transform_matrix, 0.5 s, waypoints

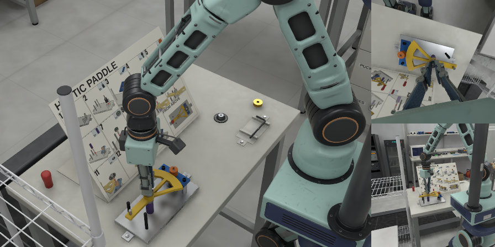R 365 224 116, 0 0 -100, -41 91 0, 12. Base. Camera -88 796 1008, 38 -62 -69, -86 -52 0
matrix: -0.913 -0.408 -0.001 0.365 -0.408 0.913 -0.003 0.224 0.002 -0.002 -1.000 0.116; gripper: 0.012
base: 0.000 0.000 0.000

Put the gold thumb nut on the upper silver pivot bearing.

matrix: -0.913 -0.408 0.000 0.350 -0.408 0.913 -0.004 0.133 0.001 -0.003 -1.000 0.146; gripper: 0.050
